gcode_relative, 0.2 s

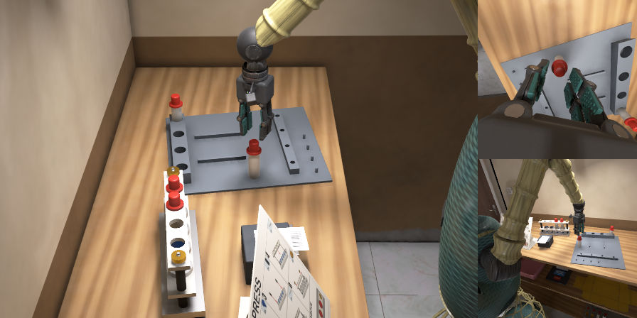R 689 -193 167, -1 0 -100, 100 -8 -1, 40. Base. Camera 200 1129 1088, 31 -75 -59, -93 -37 -2

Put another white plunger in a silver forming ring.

G91 G1 X1.2 Y0.1 Z-6.2
